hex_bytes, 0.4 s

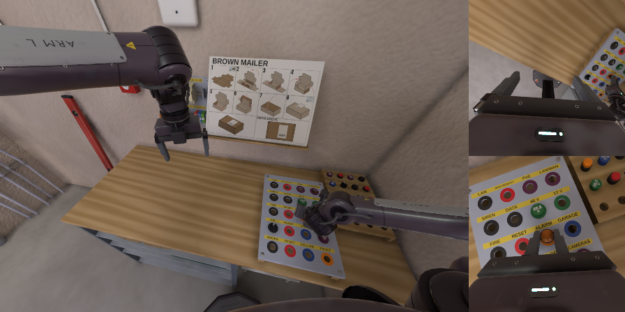R 305 629 310, 26 82 51, 89 0 -45, 27. L -148 333 356, 0 100 0, 98 0 18, 110. Base. Camera 734, 0 69 72, 100 0 0

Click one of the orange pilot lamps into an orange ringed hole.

7417F8914800800800FFF800800800800800800000800800800
